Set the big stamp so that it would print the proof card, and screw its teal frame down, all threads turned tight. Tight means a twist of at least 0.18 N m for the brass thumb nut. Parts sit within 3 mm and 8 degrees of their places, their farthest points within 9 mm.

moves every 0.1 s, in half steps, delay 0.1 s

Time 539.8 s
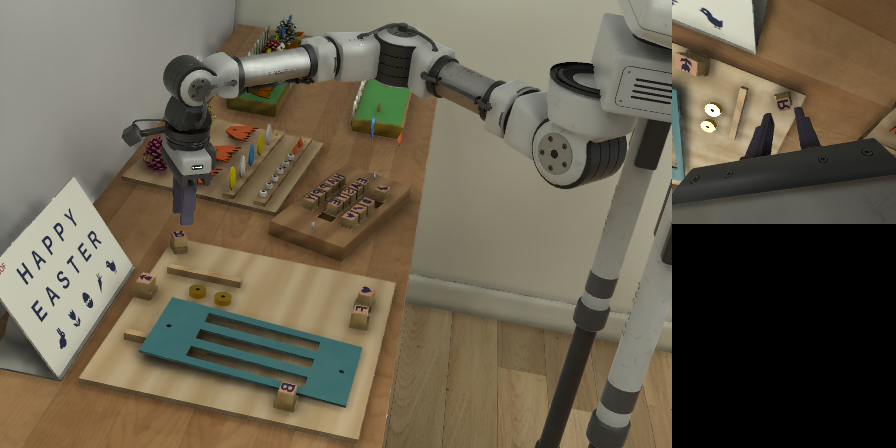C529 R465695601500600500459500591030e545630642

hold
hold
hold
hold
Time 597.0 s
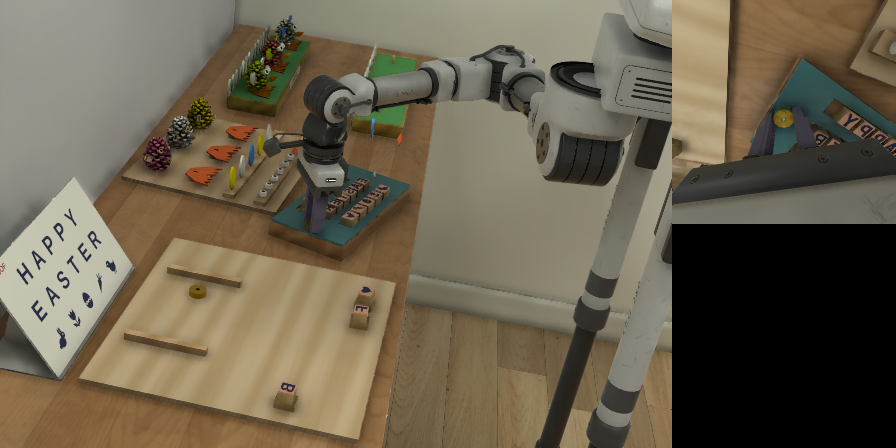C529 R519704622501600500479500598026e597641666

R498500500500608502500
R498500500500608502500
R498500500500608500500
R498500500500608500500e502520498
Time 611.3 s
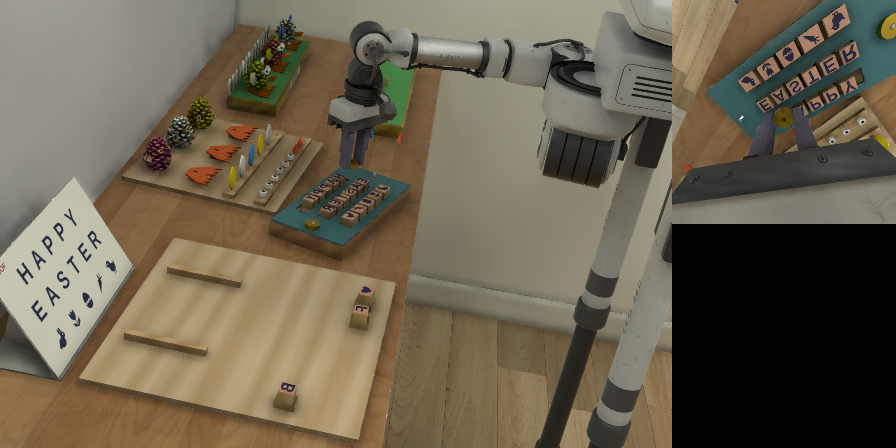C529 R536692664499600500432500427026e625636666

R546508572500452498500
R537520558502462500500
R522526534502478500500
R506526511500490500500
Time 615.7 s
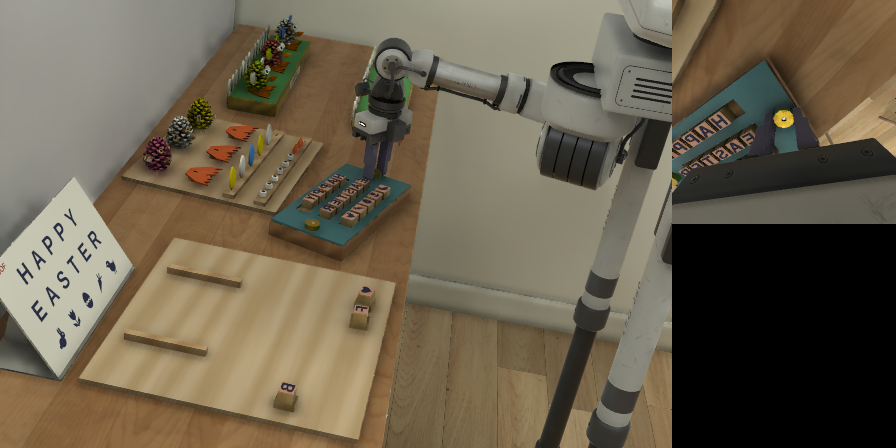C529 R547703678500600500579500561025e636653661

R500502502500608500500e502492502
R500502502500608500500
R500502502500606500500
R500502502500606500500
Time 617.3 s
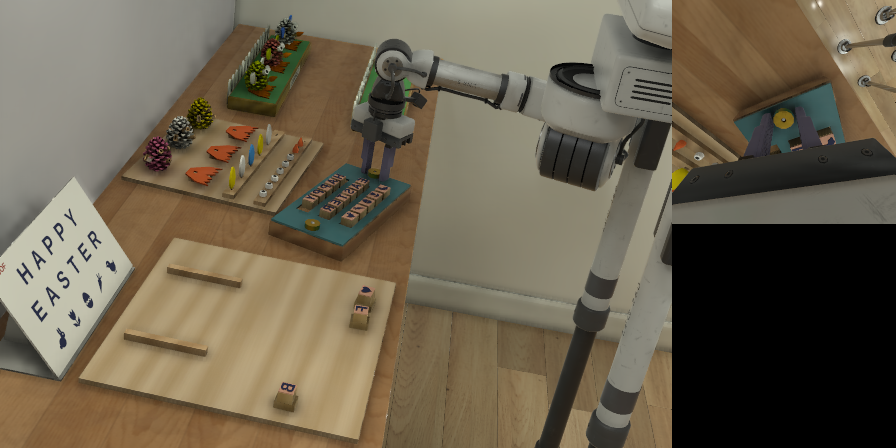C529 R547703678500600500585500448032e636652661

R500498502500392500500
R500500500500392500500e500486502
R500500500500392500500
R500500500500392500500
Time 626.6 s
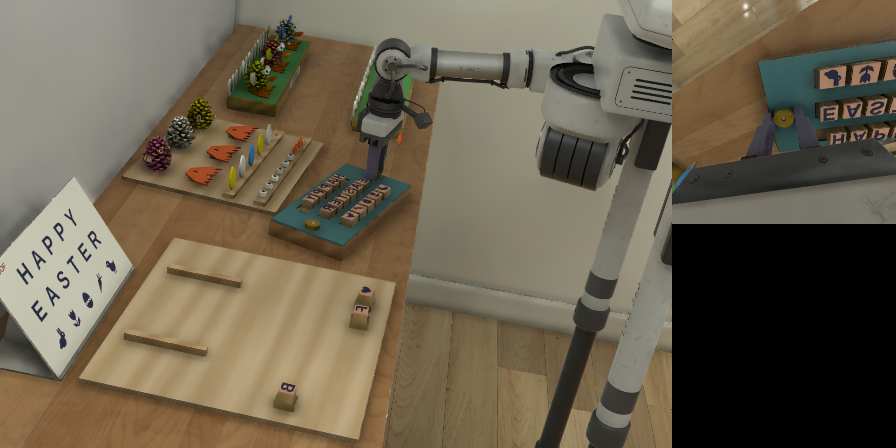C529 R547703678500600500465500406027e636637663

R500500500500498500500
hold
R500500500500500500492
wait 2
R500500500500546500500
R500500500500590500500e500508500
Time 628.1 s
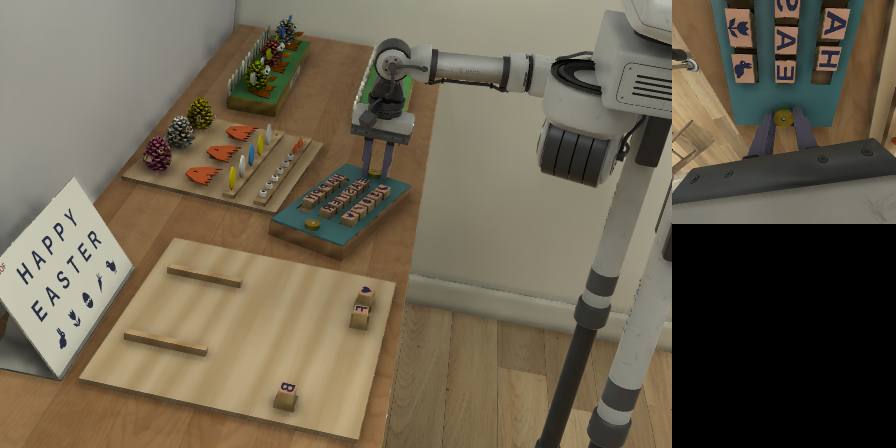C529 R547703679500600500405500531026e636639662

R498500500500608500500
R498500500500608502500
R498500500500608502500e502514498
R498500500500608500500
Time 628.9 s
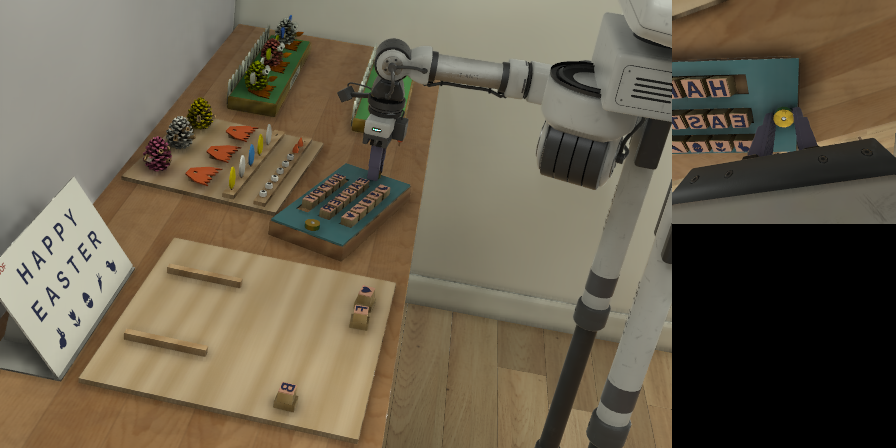C529 R547703678500600500536500593026e636644662

R498500502500610500500
R498500502500610500500
R500500502500608500500
R500500502500608500500
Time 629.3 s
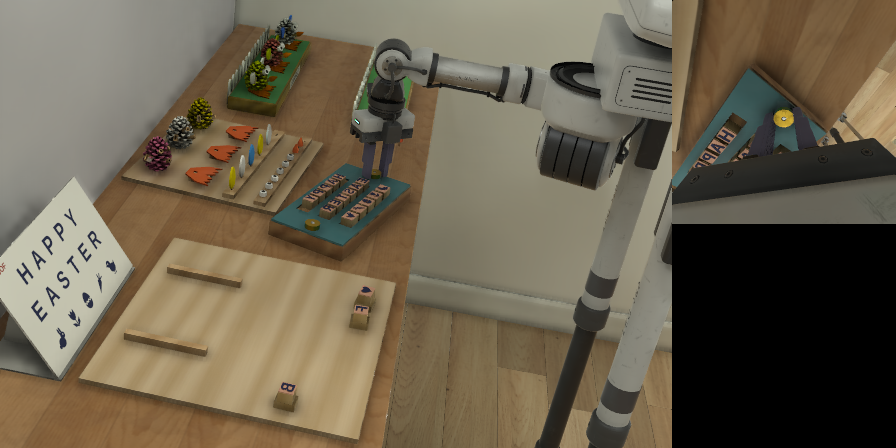C529 R547703678500600500593500537026e636647662

R500500502500608500500e499522496
R500500502500608500500
R500500502500608500500
R502500502500608500500
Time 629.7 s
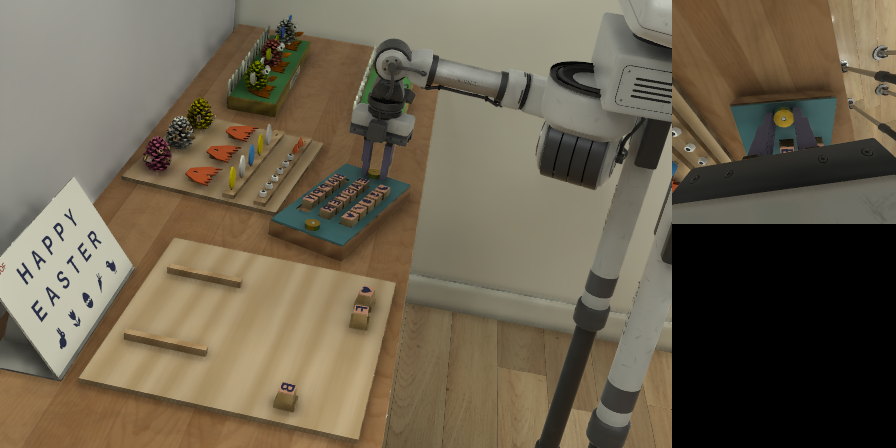C529 R547703678500600500591500458026e636651661

R502500502500608500500
R502500502500602500510
R502500502500570498506
hold
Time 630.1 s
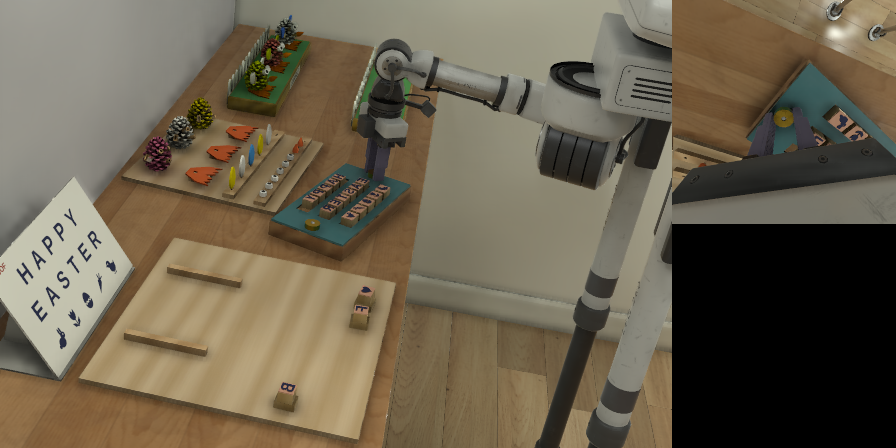C529 R547703678499600500534500406026e636654660

R502500502500468500500
R500500500500418500500
R500500498502396500500e503484503
R500500498500392500500
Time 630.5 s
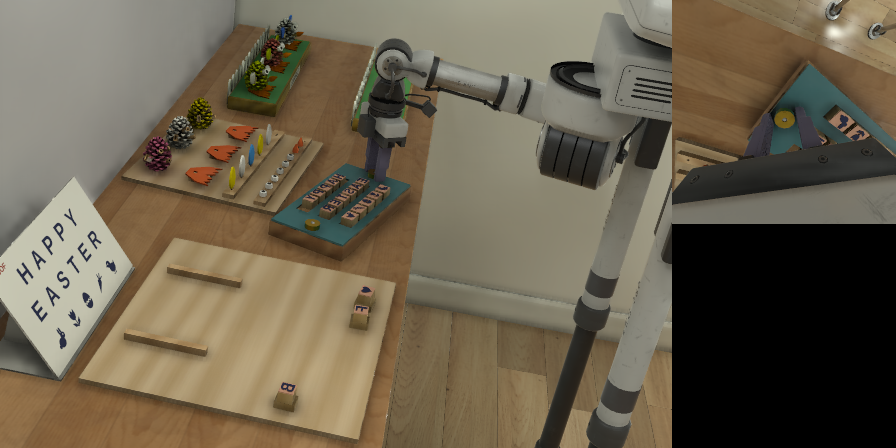C529 R547703679500600500549500413032e636653661

R500498500500392500500
R500498502500392500500
R500500500500392500500e500488502
R500500500500392500500
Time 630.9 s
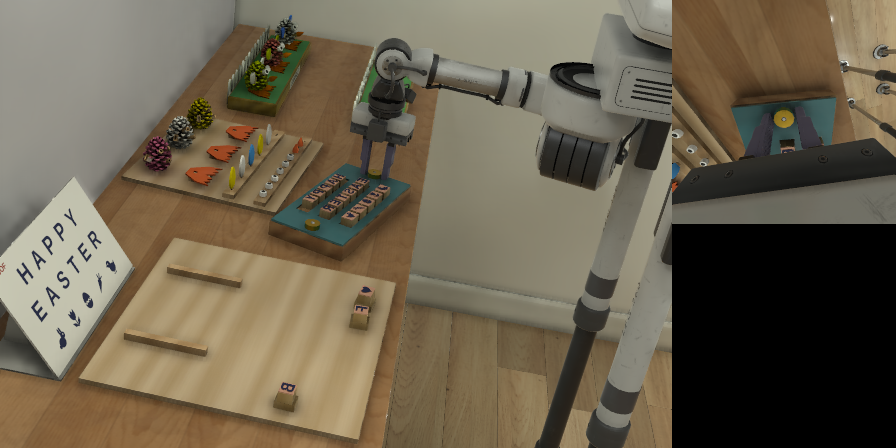C529 R547703678500600500597500476032e636649661

R500500500500392500500
R500500500500392500500
R500500500500392500500
R500500500500392500500e500494500
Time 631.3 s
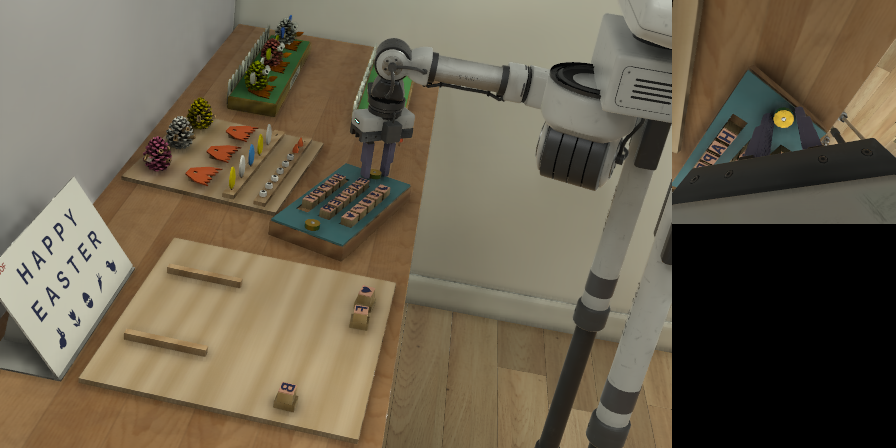C529 R547703678500600500584500554032e636646662

R500500500500392500500
R500500500500392500500
R500500500500392500500
R500500500500392500500
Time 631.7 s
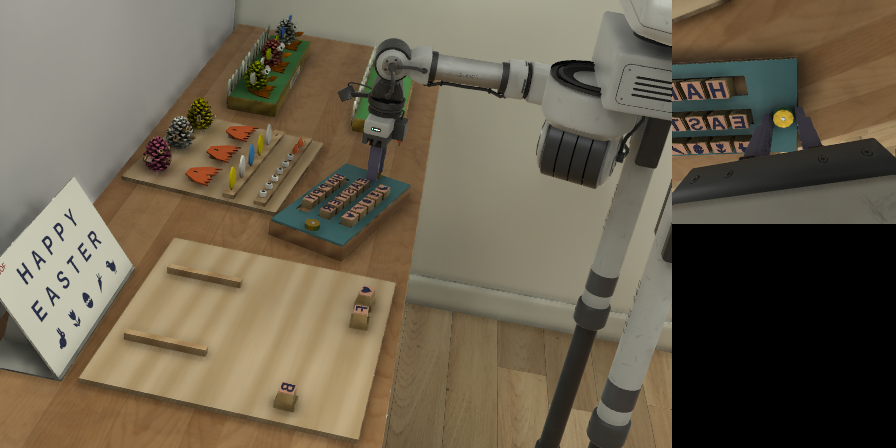C529 R547703678500600500518500598032e636643662

R500500500500392500500e500496500
R498500500500392500500
R498500500500392500500
R500500500500392500500
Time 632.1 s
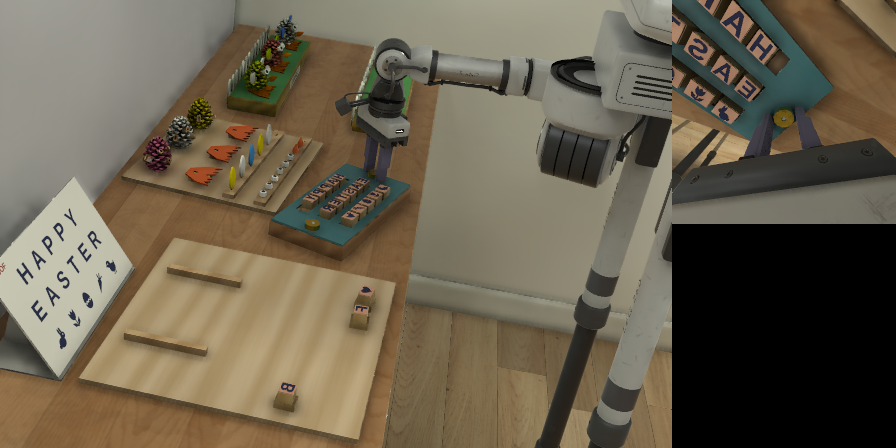C529 R547703678500600500441500581032e636641662

R500498500500392500500e502496500
R500500500500392500500
R500500500500392500500
R500500500500392500500
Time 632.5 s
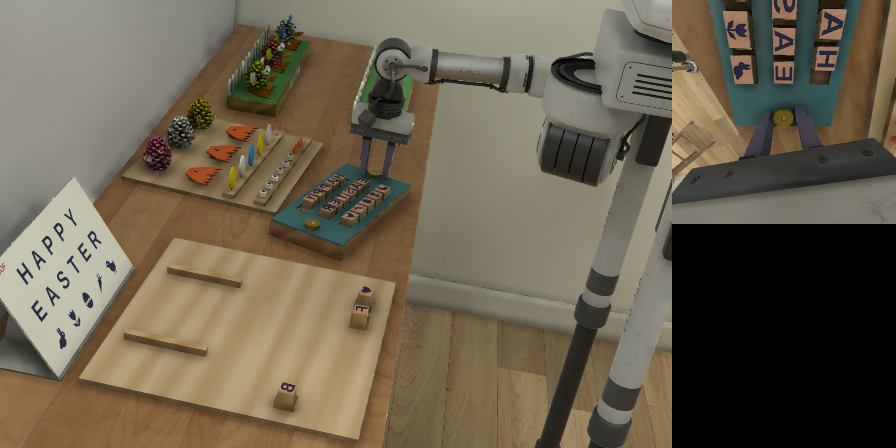C529 R547703678500600500401499512032e636639662

R500500500500392500500e500496502
R500500500500392500500
R500498500500392500500
R500498500502400500487
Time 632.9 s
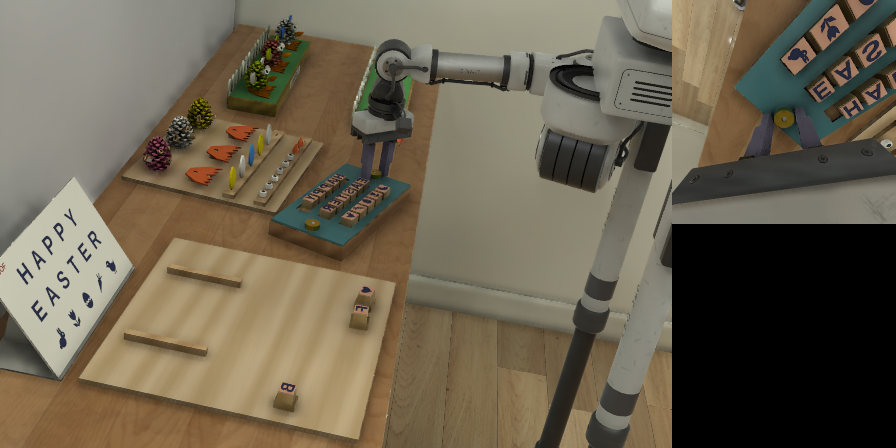C529 R547704678499600500423499436032e636638663

R500500500502432500500
R500500500500466500500
R500500500500488500500
hold
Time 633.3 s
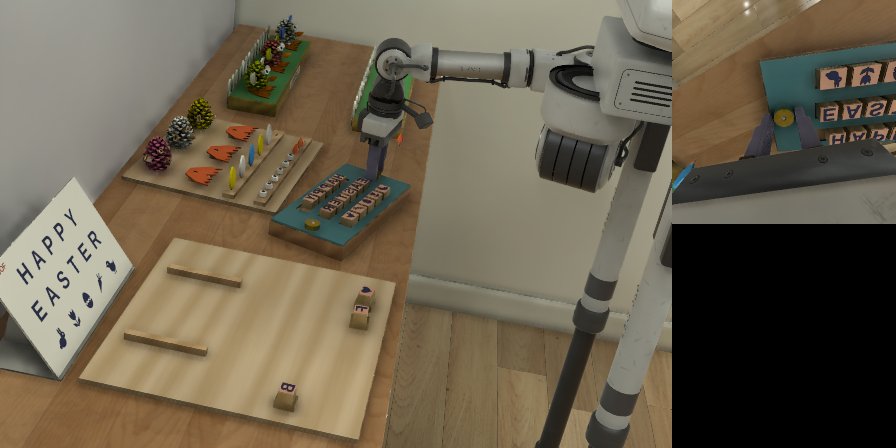C529 R547703678499600500466500406027e636636663

hold
R500500500500500498492
hold
R500500500500500500500
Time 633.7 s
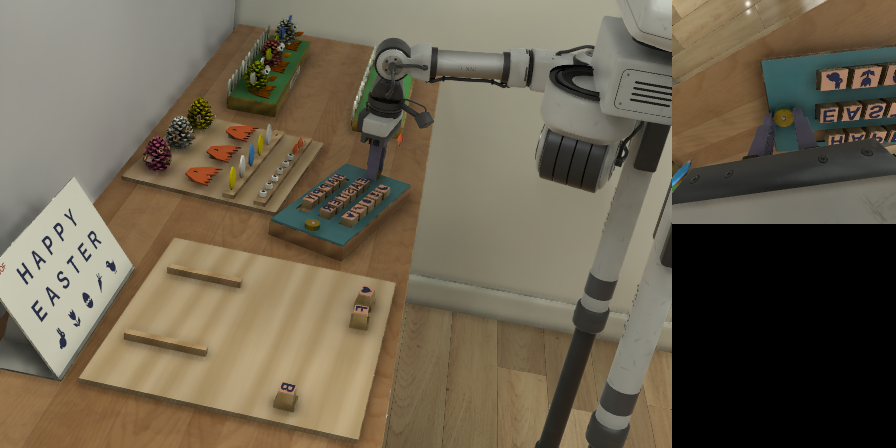C529 R547703678500600500467500406026e636636663

hold
hold
R500502500500546500500
R500502500500590500500
R500502500500606500500
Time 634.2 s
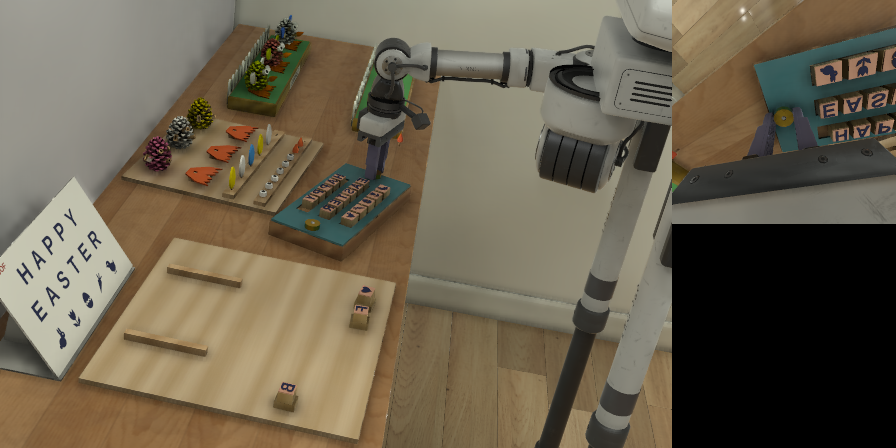C529 R547703678500600500446500416026e636636663

R500502500500608500500
R500502500500608500500e500508500
R500502500500608500500
R500502500500608502500
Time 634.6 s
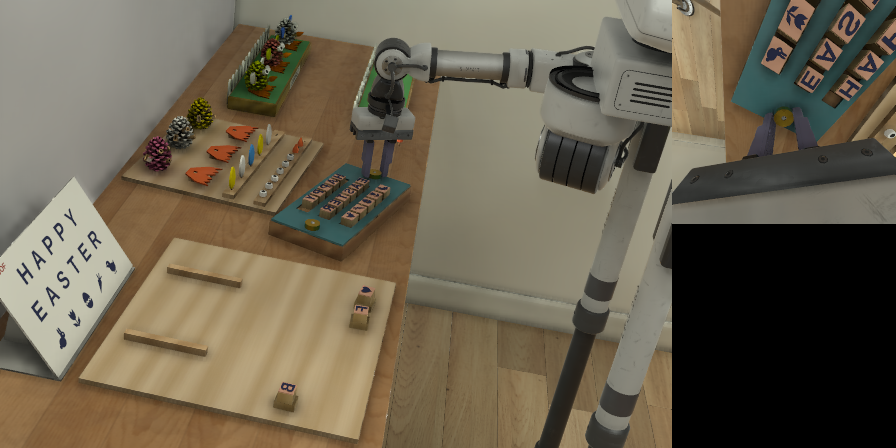C529 R547703678500600500402500481026e636637663

R500502500500608502500e502510498
R500502500500608500500
R500502500500608500500
R498502500500608502500
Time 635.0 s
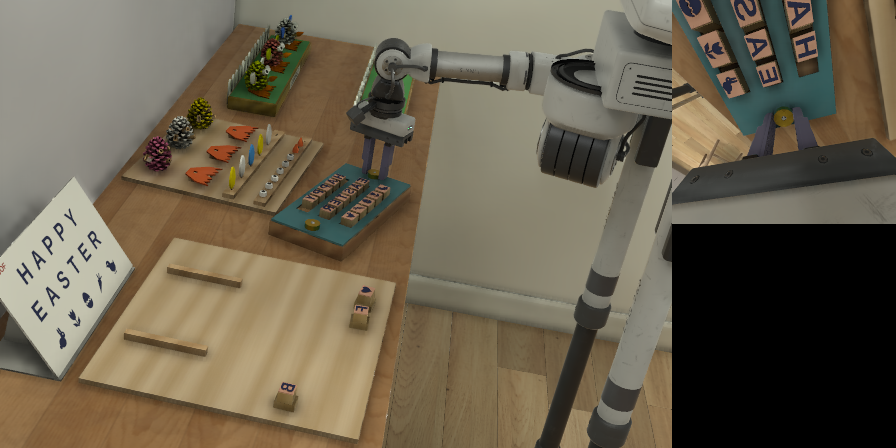C529 R547703678500600500419500558026e636638663

R498502500500608502500
R498504500500608502500
R498504500500608502500
R498504500500608500500e502516500
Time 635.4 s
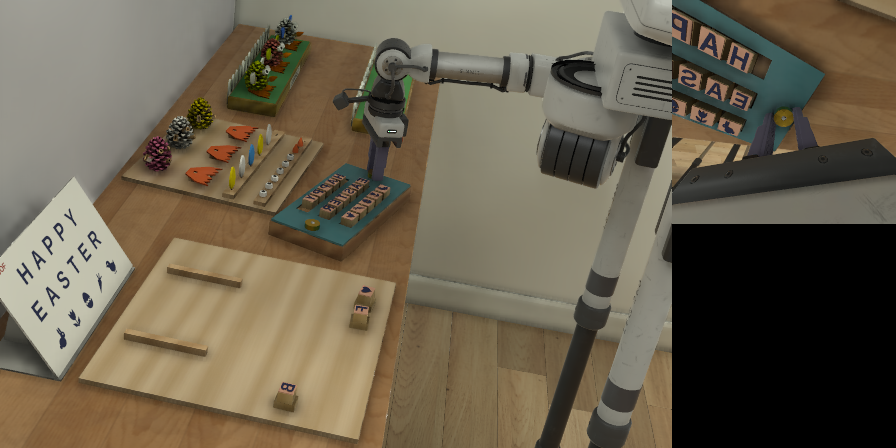C529 R547703678500600500487500599026e636639663

R498504500500608500500
R498504500500608500500
R498504500500608502500
R498504502500608502500
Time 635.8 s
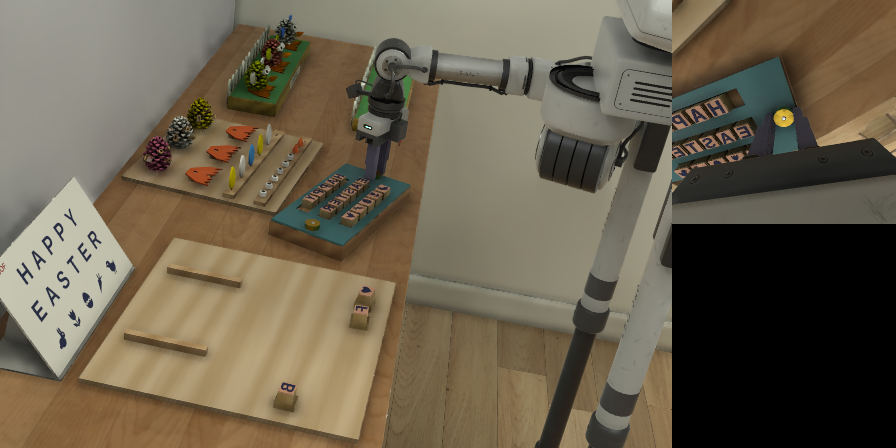C529 R547703678500600500563500578026e636641662

R498504502500608500500e500518498
R498504502500608500500
R500504502500608500500
R500504502500608500500
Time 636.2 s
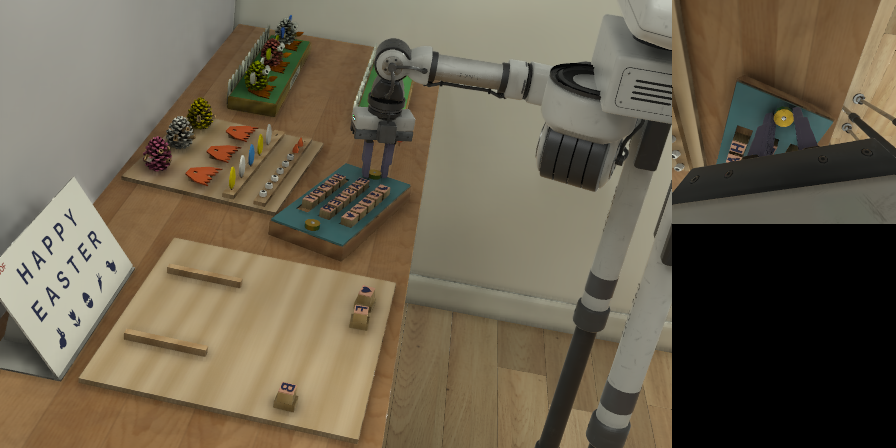C529 R547703678500600500600500508026e636644662

R500504502500608500500
R500506502500608500500
R500506502500608500500
R500506502500608500500
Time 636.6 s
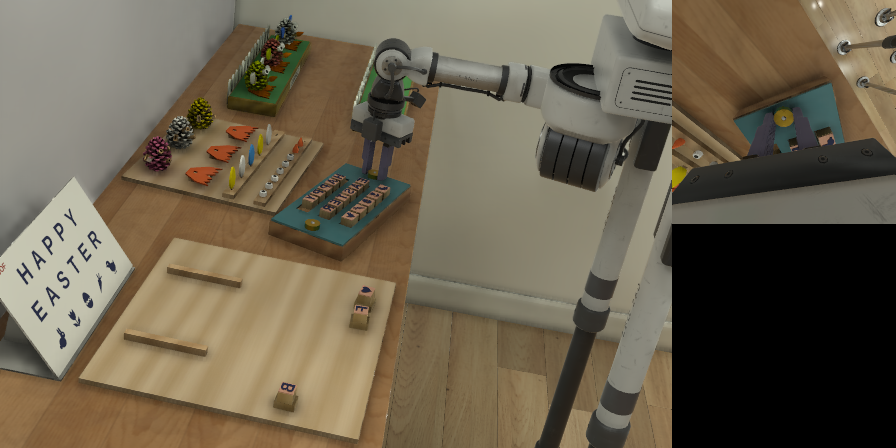C529 R547703678500600500574500433026e636646662

R502506502500602500510
R502506502500570500506e502516498
hold
R502506500500468500500
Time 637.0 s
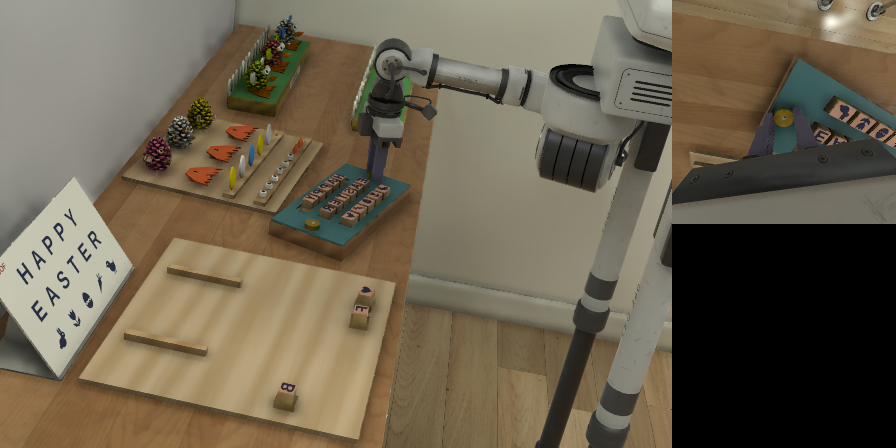C529 R547703678500600500522500402026e636649662

R502506500500418500500
R500500500500398500500
R498500500500394500500
R500500502502394500500e500488502
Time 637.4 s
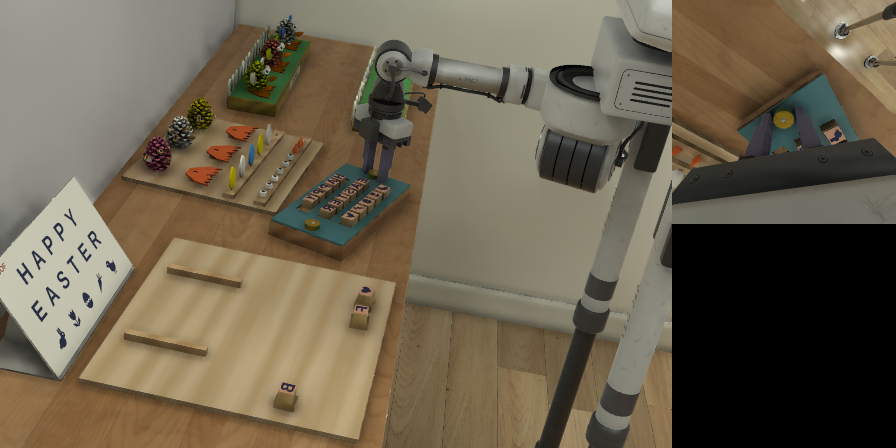C529 R547704678500600500572500431032e636647662

R500500500500394500500
R500500500500394500500
R500500502502392500500
R500500500500394500500
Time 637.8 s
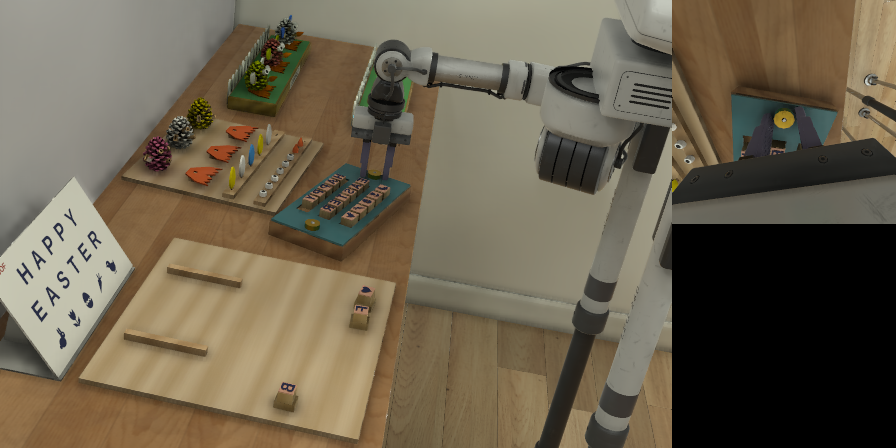C529 R547704678500600500600500504032e636644662

R500500500500394500500e500494500
R500500500500394500500
R500500500500394500500
R498500500500394500500
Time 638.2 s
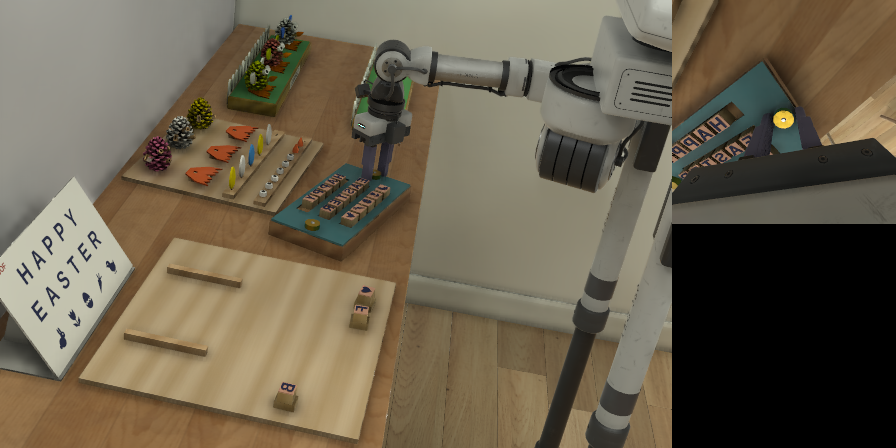C529 R547704678500600500567500575032e636642662

R500500500500394500500e500498500
R500500500500394500500
R500500500500394500500
R500500500500394500500
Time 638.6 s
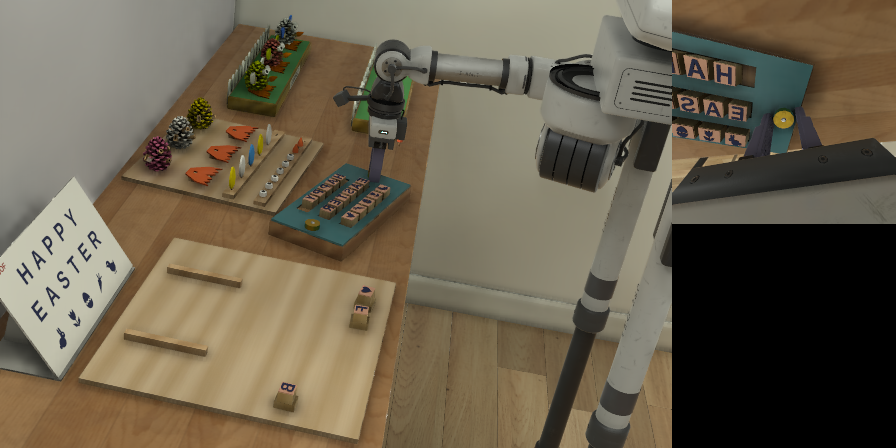C529 R547704678500600500493500600032e636641663

R500500500500400500487
R500500500500432500500
R500500500500466500500
R500500500500488500500
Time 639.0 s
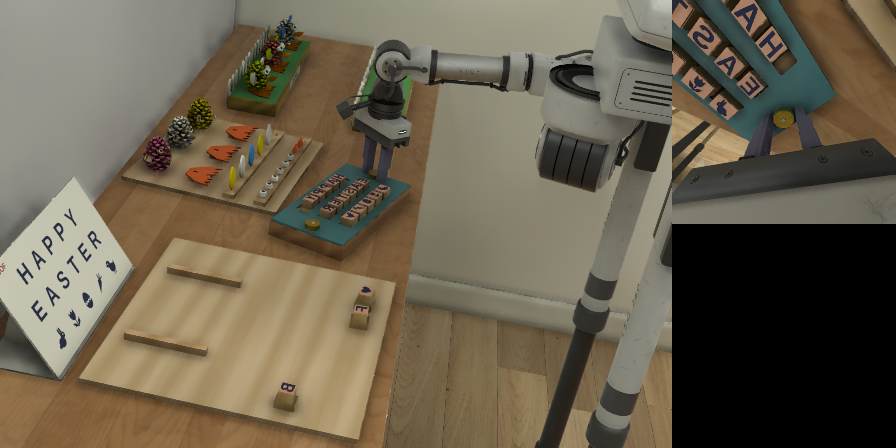C529 R547704678500600500437500578032e636638663

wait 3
R500500500500500500492
hold
hold
R500500500500546500500e500508500
R500500500500590500500
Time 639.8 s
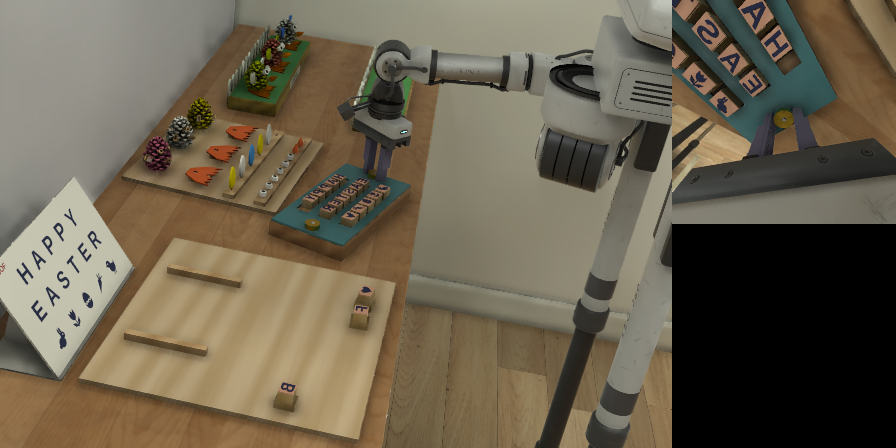C529 R547704678500600500435500576026e636638663

R500500500500606500500
R500500500500610502500e503512497
R500500500500610502500
R500500500500604500500
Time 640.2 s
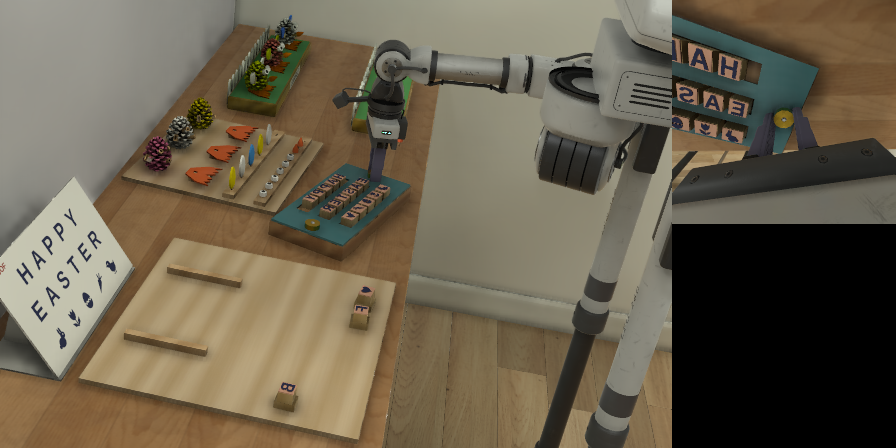C529 R547704678500600500503500600026e636641663

R500500500500584500500
R500500500500562500500
R500500500500552500500
R500500500500550500500
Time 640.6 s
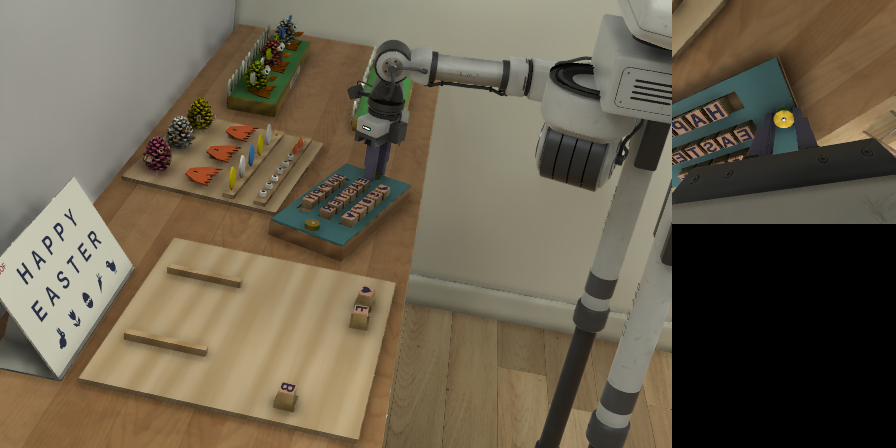C529 R547704678500600500562500578026e636642662

R500500500500550500500
R500500500500550500500
R500500500500548500500
R500500500500548500500
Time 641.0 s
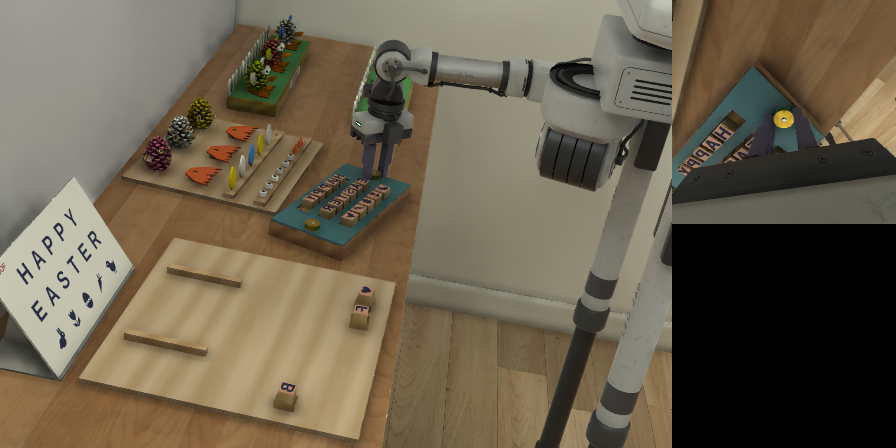C529 R547704678500600500587500549026e636642662

R500500500500550500500e500510500
R500500500500550500500
R500500500500548500500
R500500502500548500500
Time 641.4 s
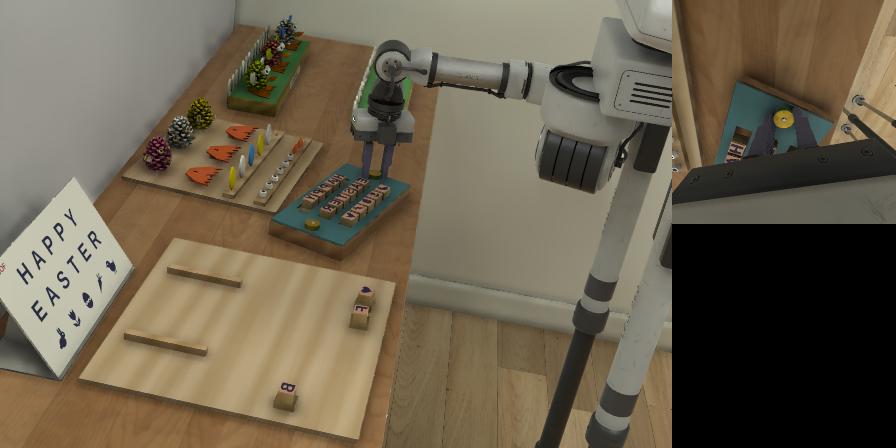C529 R547704678500600500599500514026e636644662

R500500502500550500500
R500500502500550500500
R500500500500550500500
R500500500500548500500
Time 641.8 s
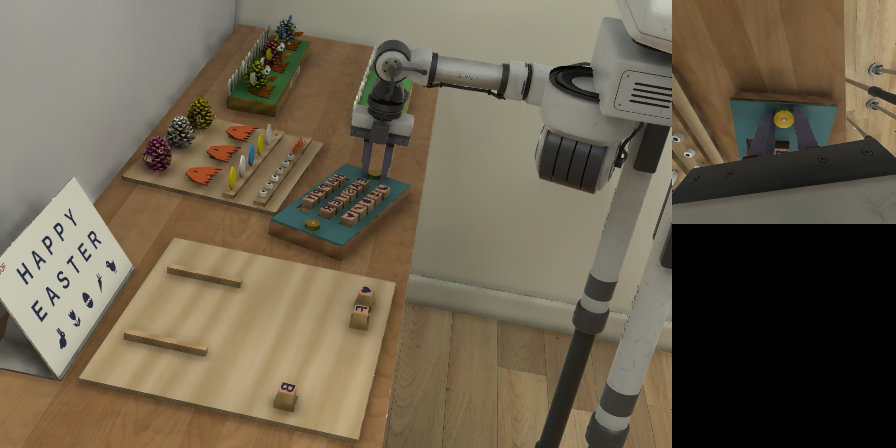C529 R547704678500600500598500478026e636644662

R500500500500536500500
R500500500500524500500e500512498
R500500500500500500500e500500500
hold
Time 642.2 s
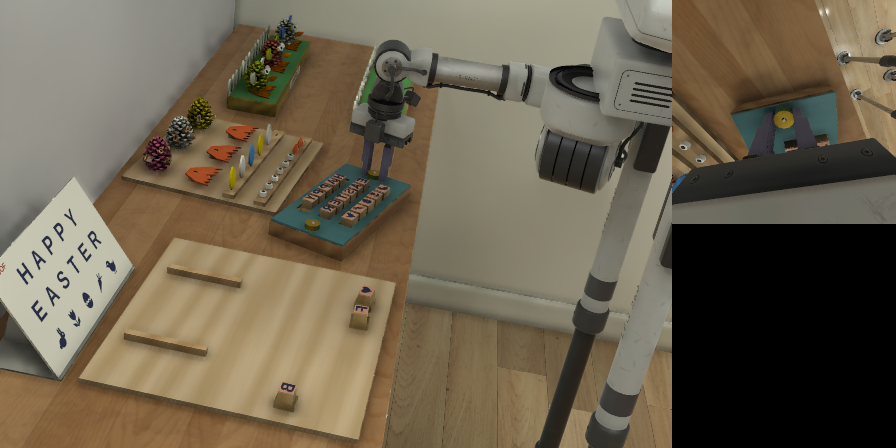C529 R547704678500600500588500453026e636646662

R500500500500494500500
hold
hold
R500500500500510500500
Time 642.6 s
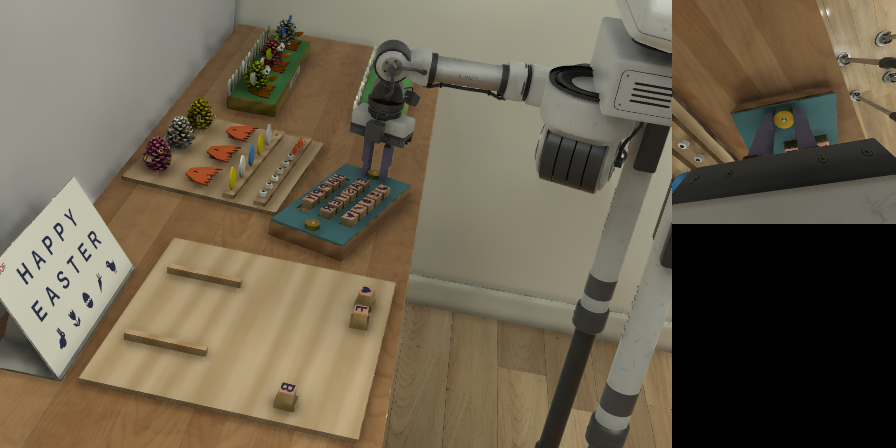C529 R547704679500600500590500455026e636645662

R500500500500520500500
R500500500500518500500
hold
hold
